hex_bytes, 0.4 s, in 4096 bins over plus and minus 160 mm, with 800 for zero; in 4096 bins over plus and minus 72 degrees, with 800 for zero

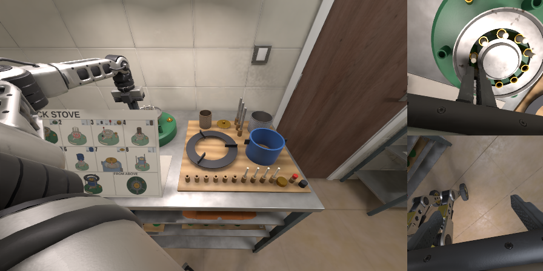R 432 265 -114, 0 100 0, 84 0 -54, 110. L -312 338 543, 0 100 2, 99 0 13, 6. Base. Head 33 41. Camera 478, 0 66 75, 100 0 0

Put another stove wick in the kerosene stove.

800800800800800800000800800800800800800D4B800800800800800
